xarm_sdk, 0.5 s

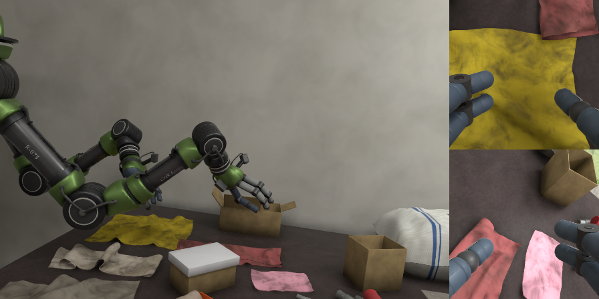R 713 -503 157, 65 -46 -61, -12 -85 51, 54, tips 0 -36 145, 12 35 147, -12 35 146. L 510 -234 106, 41 -35 -85, -68 -74 -2, 54, tips 0 36 146, 12 -35 147, -12 -35 147. Camera 80 -1264 444, 55 83 -14, 84 -54 8
right.set_servo_cartesian([713.2, -502.7, 157.0, 140.1, -37.2, 18.7])
right.set_gripper_position(367)
right.move_thumb(0.0, -36.5, 145.3)
right.move_index(11.5, 35.0, 146.5)
right.move_middle(-11.5, 35.1, 146.3)
left.set_servo_cartesian([510.5, -233.6, 106.4, -178.5, -32.3, -43.4])
left.set_gripper_position(367)
left.move_thumb(0.0, 36.5, 145.6)
left.move_index(11.5, -35.0, 146.7)
left.move_middle(-11.5, -35.2, 146.6)

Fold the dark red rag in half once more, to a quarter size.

right.set_servo_cartesian([696.7, -488.8, 172.0, 108.6, -5.4, 81.8])
right.move_thumb(0.0, -36.2, 145.3)
right.move_index(11.5, 35.4, 146.6)
right.move_middle(-11.5, 36.0, 146.3)
left.set_servo_cartesian([503.3, -115.7, 117.9, -169.6, -35.9, -52.5])
left.set_gripper_position(369)
left.move_thumb(0.0, 36.3, 145.7)
left.move_index(11.5, -36.0, 146.7)
left.move_middle(-11.5, -35.9, 146.7)
